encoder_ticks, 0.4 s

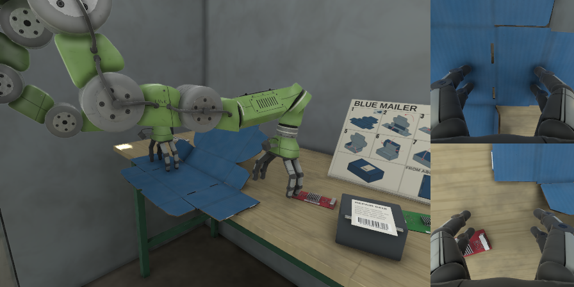R joints 12 16 54 27 51 -133 -49, 558 -290 836, -13 6 -99, 7 100 5, 109, tips 18 -63 147, 18 63 147, -18 62 147, -18 -62 147. L joints -10 -30 68 69 49 -133 -34, 431 133 817, 3 -1 -100, 5 100 -1, 110, tips 19 63 146, 18 -62 147, -18 -63 147, -18 63 146. Torso joints 684. Base. Camera -53 -681 1165, 65 70 -28, 74 -68 1
2183,2229,2662,2354,2626,537,1491,109,18,-63,147,18,63,147,-18,62,147,-18,-62,147,1933,1707,2816,2837,2610,532,1665,110,19,63,146,18,-62,147,-18,-63,147,-18,63,146,684,0,0,2048

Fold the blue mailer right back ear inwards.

2163,2199,2699,2353,2646,529,1519,109,19,-62,147,18,63,147,-18,63,147,-18,-63,147,1927,1708,2790,2849,2583,563,1649,110,18,59,147,18,-66,147,-18,-63,147,-18,63,146,683,0,0,2048
